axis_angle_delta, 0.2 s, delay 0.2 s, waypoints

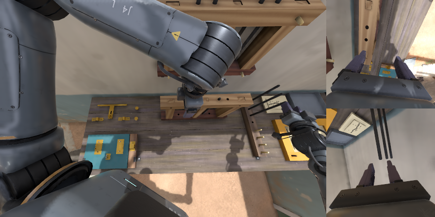R 656 -413 317, 91 0 -42, 0 100 0, 37. L 399 25 391, 0 0 -100, -86 -51 0, 81. Base. Camera 207 26 812, 30 16 -94, 48 -88 0

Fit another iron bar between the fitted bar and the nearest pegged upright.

right position: 4.4 0.2 -2.0; rotation: -0.38 -0.02 0.92 0.1; gripper: 0.0
left position: 0.1 0.0 0.0; rotation: 0.41 0.32 -0.85 0.5
base: 0.0 0.0 0.0
